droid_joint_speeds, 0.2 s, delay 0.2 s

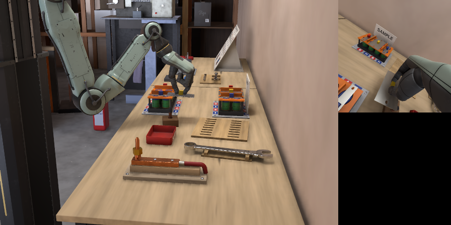R joints -52 8 130 -17 -107 30, 393 345 127, -7 8 -99, 97 25 -5, 4, tips 19 39 148, 21 71 150, 8 54 76, -14 52 67. Torso joints 664. Base. Camera 916 -1054 513, -36 88 -31, 92 38 0

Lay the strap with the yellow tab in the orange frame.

[-0.68, 0.09, -0.19, -0.33, 0.04, 0.52, 1.00, 0.000, 0.000, 0.000, 0.000, 0.000, 0.000, 0.000, 0.000, 0.000, 0.000, 0.000, 0.000, 0.000, 0.000, 0.000, 0.00]
